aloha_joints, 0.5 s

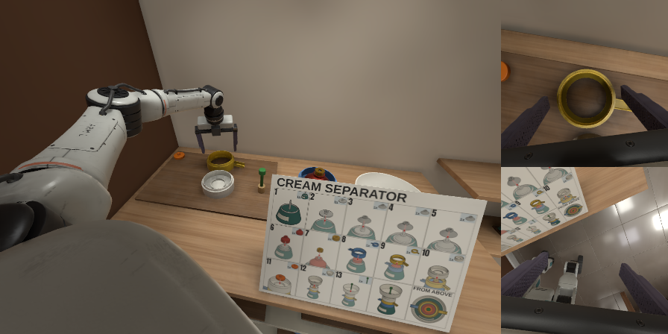R joints 106 44 -78 108 -70 109 -112, 397 -188 293, -1 0 -100, 0 -100 0, 128. L joints 97 62 -112 53 90 -68 44, 545 640 100, 18 23 -96, 78 -63 0, 128. Torso joints 397. Base. Head 43 38. Camera 133 60 539, 57 54 -61, 69 -73 0
[1.701, 1.085, -1.948, 0.928, 1.570, -1.180, 0.764, 1.00, 1.856, 0.767, -1.358, 1.877, -1.230, 1.896, -1.953, 1.00, 0.397, 0.000, 0.000, 0.000, 0.758, 0.659]

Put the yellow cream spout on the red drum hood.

[1.669, 1.085, -1.928, 0.923, 1.563, -1.160, 0.767, 1.00, 1.856, 0.766, -1.358, 1.877, -1.230, 1.896, -1.953, 1.00, 0.397, 0.000, 0.000, 0.000, 0.756, 0.659]
